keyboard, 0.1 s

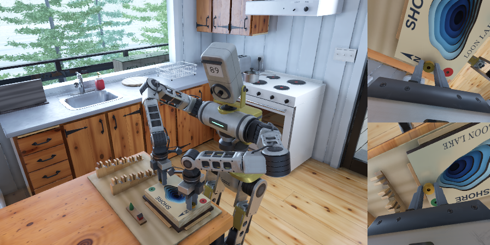R -118 723 955, 0 100 0, 54 0 -84, 27. L 10 724 798, 0 100 0, 61 0 79, 26. Base. Camera 802, -1 42 91, 100 3 0

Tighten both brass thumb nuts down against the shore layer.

R> e12 x27 L> e12 x10
